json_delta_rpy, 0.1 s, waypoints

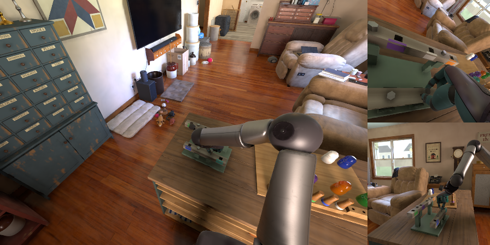R 525 242 113, 1 0 -100, 83 -56 1, 2, tips 16 35 124, 16 59 125, 6 45 63, -10 43 56, -22 42 51. Base. Camera 17 188 797, 66 30 -69, 41 -91 0

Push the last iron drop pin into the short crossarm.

{"arm": {"position": {"x": -0.4, "y": -0.7, "z": -1.0}, "rotation": {"roll": -0.2, "pitch": 0.6, "yaw": -0.3}, "grip": 0.00, "thumb": {"thumb_x": 0.0, "thumb_y": -1.1, "thumb_z": 0.1}, "index": {"index_x": 0.0, "index_y": 1.1, "index_z": 0.1}, "middle": {"middle_x": 0.0, "middle_y": 0.1, "middle_z": 0.0}, "ring": {"ring_x": -0.1, "ring_y": -0.6, "ring_z": 0.1}, "little": {"little_x": 0.5, "little_y": -0.4, "little_z": 0.0}}, "base": {"forward": -0.3, "left": -0.6, "turn_left": 0.0}}
